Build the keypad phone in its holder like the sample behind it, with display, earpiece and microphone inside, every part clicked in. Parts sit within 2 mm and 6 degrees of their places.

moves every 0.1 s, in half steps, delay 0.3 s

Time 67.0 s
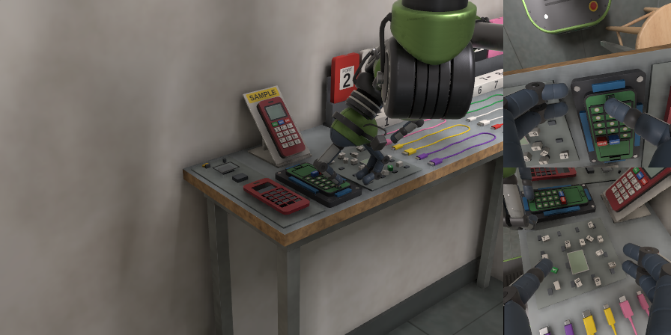C526 R565616543430569485463482591085t500449646i512550646m488550646e639557495 L543632507498600500407498462038t500527625i512472630m488472630e552557430

L504522498t500505508
L502506498t500505508
L502486498t500505508
L498476496t500505507
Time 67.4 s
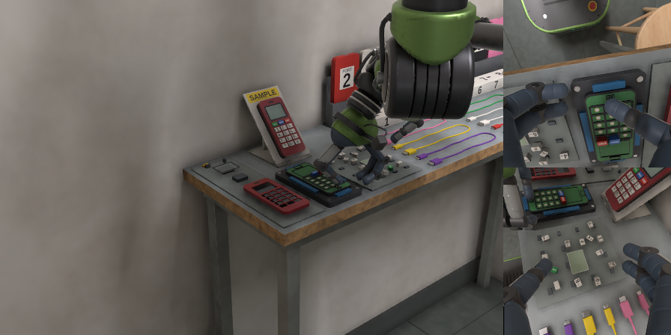C526 R565616543430569485463482591085t500449646i512550646m488550646e639557495 L543632507497600500407498462038t500527626i512472630m488472630e552557430

L494474494t500505505
L494478494t500501500
Lt500497496
Lt500496495
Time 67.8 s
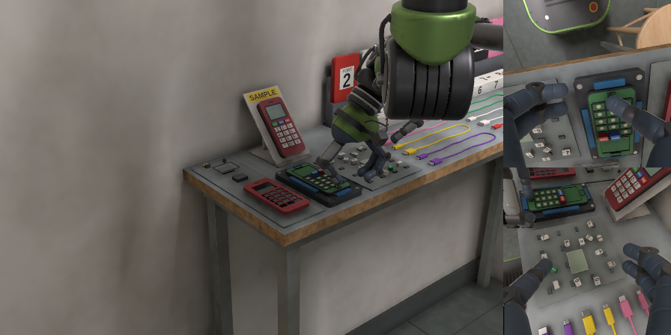C526 R565616544430569485463482591085t500449646i512550646m488550646e639557495 L543629507499600500407499463043t500532634i512472630m488472630e552557429

hold
hold
hold
hold
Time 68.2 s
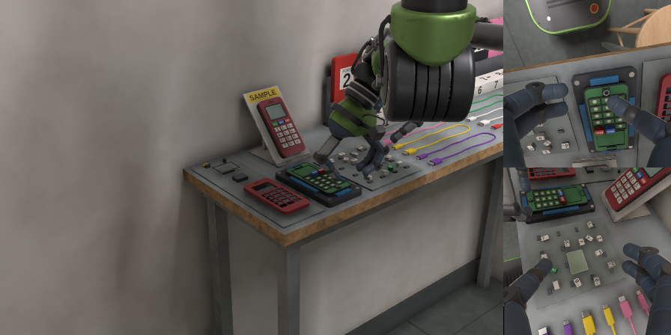C526 R565616544430569485463482591085t500449646i512550646m488550646e639557495 L543627506500600500407500462041t500530631i512472630m488472630e552557428

L504510500
L506520500
L506526500
L504526498
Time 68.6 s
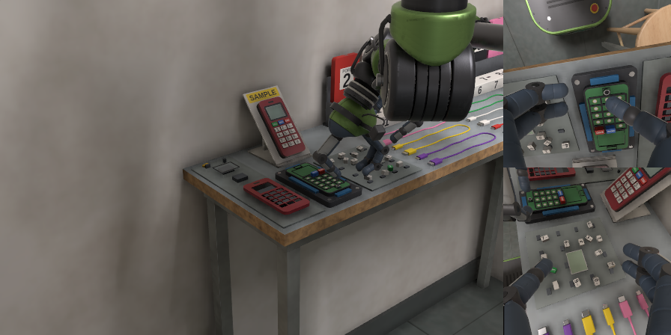C526 R565616544430569485463482591085t500449646i512550646m488550646e639557495 L543627506500600500407500462040t500529630i512472630m488472630e552557428

L502530500
L502534498500500500500
L502534498t500501502
Lt500502504
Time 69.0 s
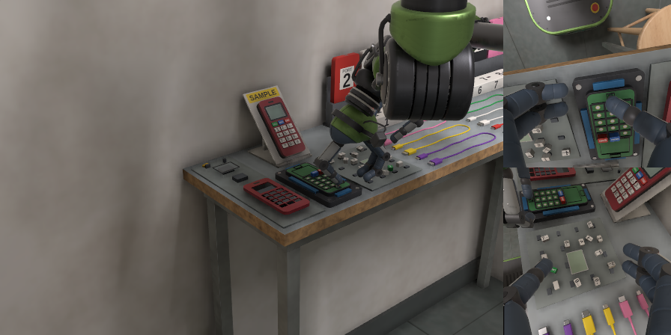C526 R565616544430569485463482591085t500449646i512550646m488550646e639557495 L543631507500600500407500462039t500528629i512472630m488472630e552557429

hold
Lt500503506
Lt500504507
L504524498t500504508
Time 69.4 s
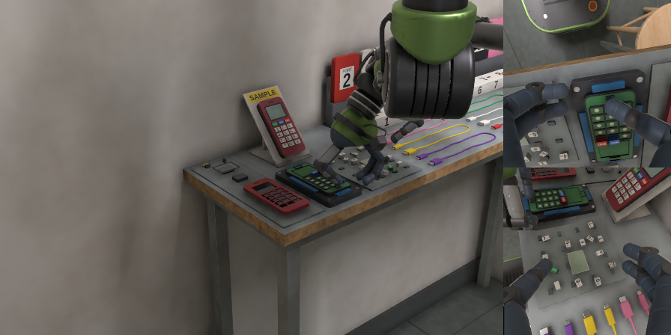C526 R565616543430569485463482591085t500449646i512550646m488550646e639557495 L543632507497600500408498462038t500527625i512472630m488472630e552557430

L504502498t500504509
L502482498t500505509
L498474496t500504507
L494474496t500504504
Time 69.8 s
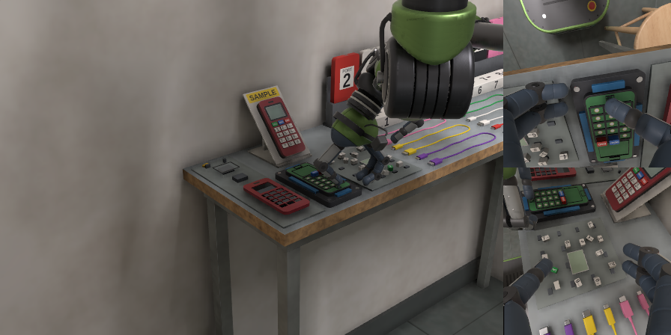C526 R565616543430569485463482591085t500449646i512550646m488550646e639557495 L543632507497600500408497462038t500527626i512472630m488472630e552557430

L494478494t500500499
L498488494t500498496
Lt500497495
Lt500498497
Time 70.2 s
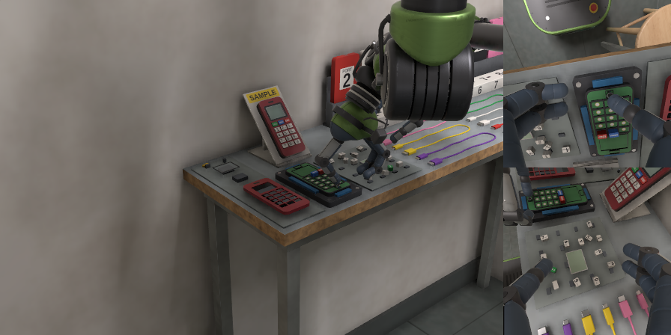C526 R565616544430569485463482591085t500449646i512550646m488550646e639557495 L543629507499600500407499463043t500532634i512472630m488472630e552557429

hold
hold
hold
L504510500
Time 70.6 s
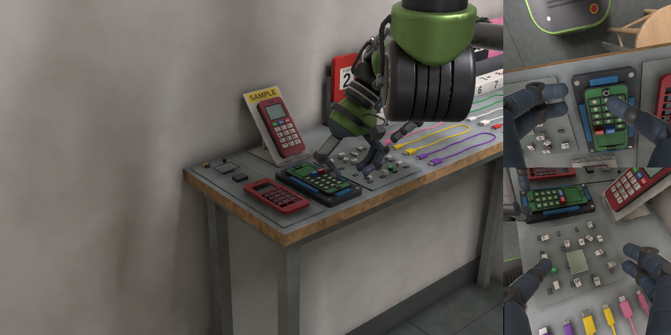C526 R565616544430569485463482591085t500449646i512550646m488550646e639557495 L543627506500600500407500462040t500529630i512472630m488472630e552557428

L508520500
L506526502
L504528500
L502532500
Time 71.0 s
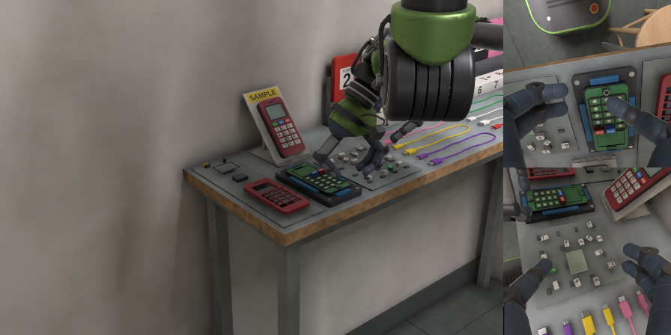C526 R565616544430569485463482591085t500449646i512550646m488550646e639557495 L543628506500600500407500462040t500529630i512472630m488472630e552557428

L502538498
L502538498
Lt500501504
L500500502500500500500t500504506i500498500m500498500
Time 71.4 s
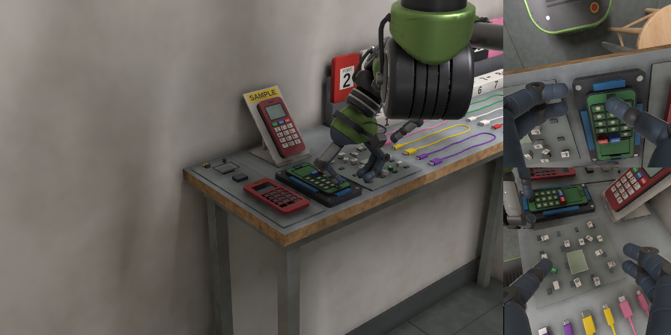C526 R565616544430569485463482591085t500449646i512550646m488550646e639557495 L543632507499600500407499462039t500528628i512472630m488472630e552557429

Lt500505507
Lt500505507i500499500
Lt500506506
hold
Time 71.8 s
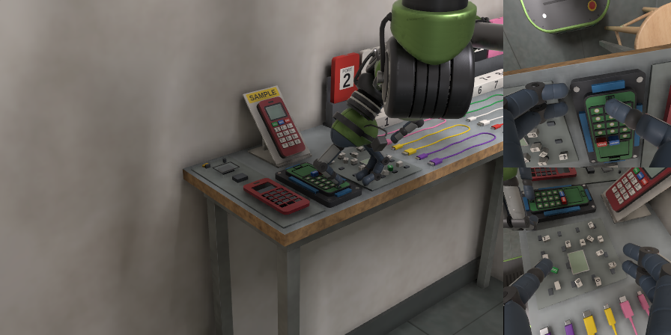C526 R565616543430569485463482591085t500449646i512550646m488550646e639557495 L543632507497600500408497462039t500528625i512472630m488472630e552557430

L498508498
L498506498t500506503
Lt500506503
L500504496
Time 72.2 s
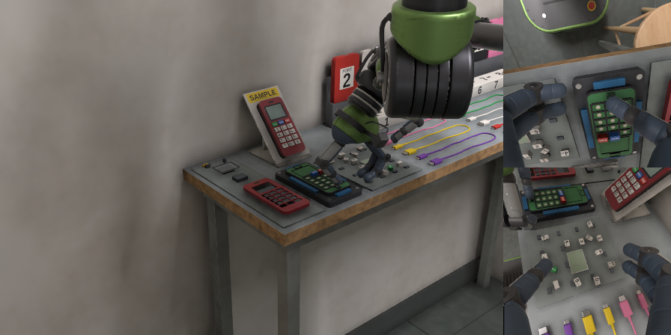C526 R565616544430569485463482591085t500449646i512550646m488550646e639557495 L543631507496600500408496462042t500529630i512471630m488470630e552557430

L500502496t500506503
L500500496
L500500496t500506502
L500498496
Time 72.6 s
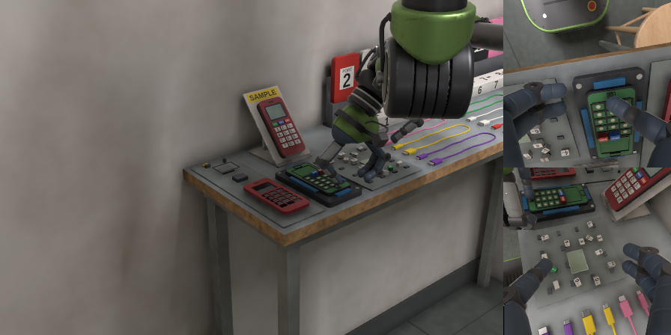C526 R565616544430569485463482591085t500449646i512550646m488550646e639557495 L543631507497600500408497462042t500530630i512471630m488470630e552557430

L500494494500500496500t500500499i500501500m500502500
L496482492500500494500t500498498
L494474492500502494500
L494480492t500497498i500501500
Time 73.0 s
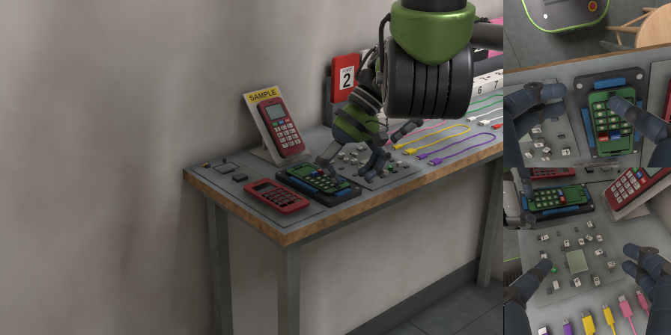C526 R565616544430569485463482591085t500449646i512550646m488550646e639557495 L543631507497600500408497462045t500533632i512471630m488470630e552557430

Lt500497498i500503500m500502500
Lt500498499i500501500m500500501
Lt500499500
Li500499500m500499500
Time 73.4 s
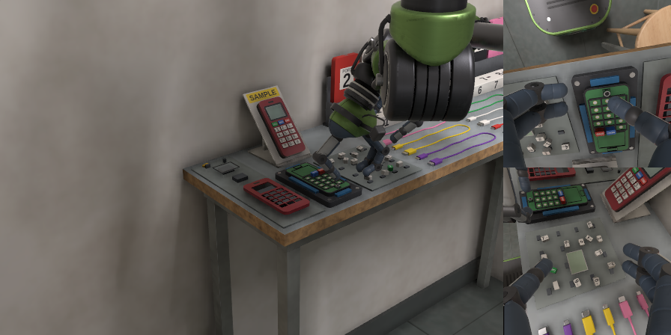C526 R565616544430569485463482591085t500449646i512550646m488550646e639557495 L543627506500600500407500463042t500531630i512471630m488472630e552557428

L494498504502498498500t500494501i500507500m500507500
L474496514508498496500t500489500i500511500m500512499
L448492528512498496500t500498500i500501500m500502500
L424492538518498494500t500489494i500508496m500509496
L410494548520496494500t500495500i500504500m500504500
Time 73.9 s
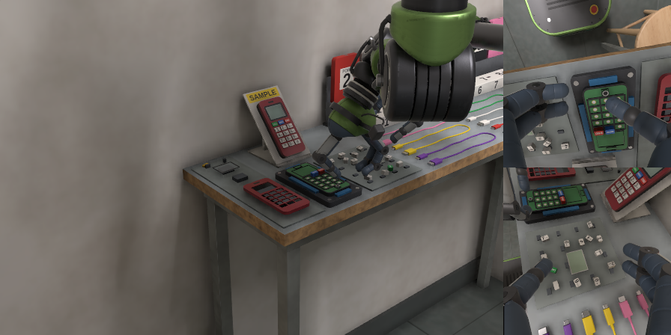C526 R565616544430569485463482591085t500449646i512550646m488550646e639557495 L542627506501600500407501463037t500528629i512474630m488473631e552557428

L404496550522496494500t500489495i500509497m500509497
L402496552522496494500t500502503i500499502m500499502
L402498552524498494500t500497499i500503499m500503499
L402500552524498494500t500503503i500499502m500498502
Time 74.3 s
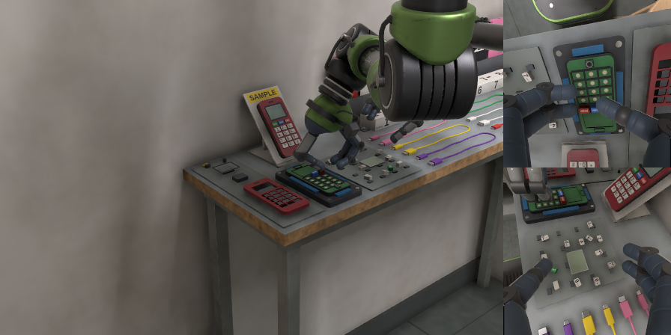C526 R565616544430569485463482591085t500449646i512550646m488550646e639557495 L531626513505599509408508462017t500517627i512483629m488483629e552557429

L402502552524496494500t500502502
L402502552524496494500
L402502552524496494500
L402504552524496494500
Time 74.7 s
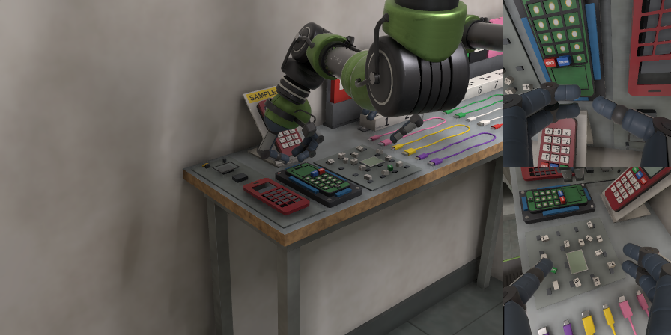C526 R565616544430569485463482591085t500449646i512550646m488550646e639557495 L514626522509597522409517462012t500514627i512485629m488486629e550557435

L402506552522496494500
L402510552522496494500
L402512552522496496500
L410514548522496496500
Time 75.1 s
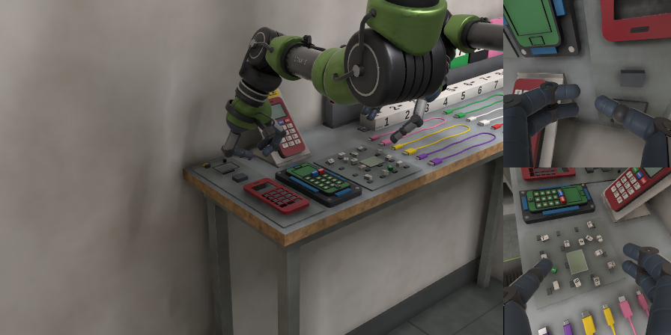C526 R565616544430569485463482591085t500449646i512550646m488550646e639557494 L497627532513592536411527463016t500517629i512484630m488484631e544556443

L430514538518496496500
L454510524512498498500
L478506510
L492500502
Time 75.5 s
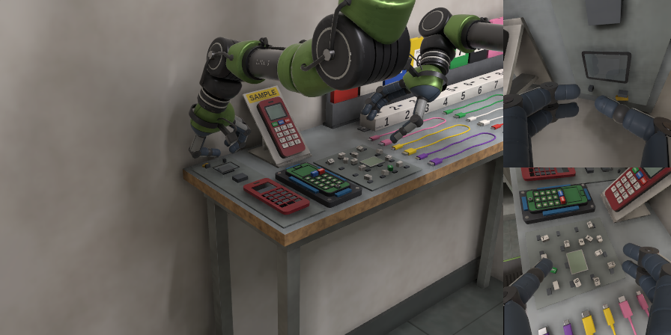C526 R565616544430569485463482591085t500449646i512550646m488550646e639557494 L479629542515586548413535465016t500517629i512484630m488484631e534552453

hold
hold
hold
L502510502
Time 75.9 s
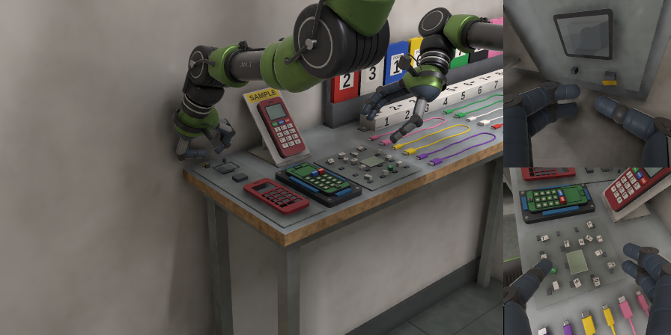C526 R565616544430570485463482591085t500449646i512550646m488550646e640557494 L473631545516584553414538466016t500517629i512484630m488484631e530550456

L502518504
L502522504
L502516502
L506508498
